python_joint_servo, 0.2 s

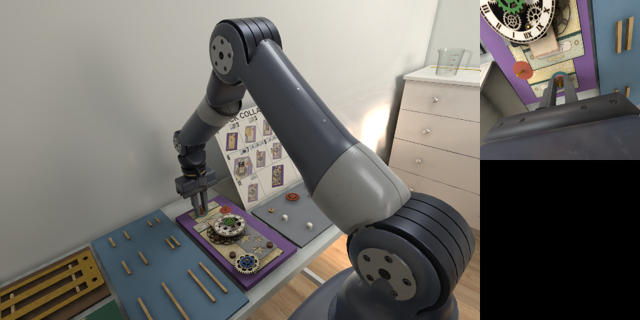R joints -1 57 70 0 52 0, 598 8 36, 0 0 -100, -1 100 0, 17. Torso joints 513. Base. Camera -15 310 537, 71 -54 -46, -63 -77 -7
arm.servo_j([-0.014, 1.001, 1.228, 0.000, 0.915, 0.004])
arm.gripper.move(0.017)
torso.move(0.513)
base.move(0.000, 0.000, 0.000)

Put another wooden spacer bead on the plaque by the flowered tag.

arm.servo_j([-0.014, 1.003, 1.229, -0.001, 0.912, 0.005])
arm.gripper.move(0.000)
